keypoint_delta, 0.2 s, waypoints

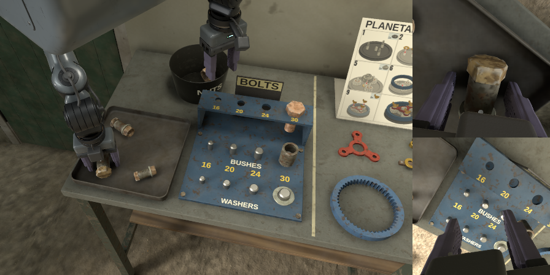R 41 542 643, 0 100 0, 84 0 54, 53. L -277 782 531, -1 100 5, -98 0 -22, 62. Base. Camera 804, 1 78 62, 100 -1 0

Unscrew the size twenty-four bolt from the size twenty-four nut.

L500500500539500509461500491 B500500500
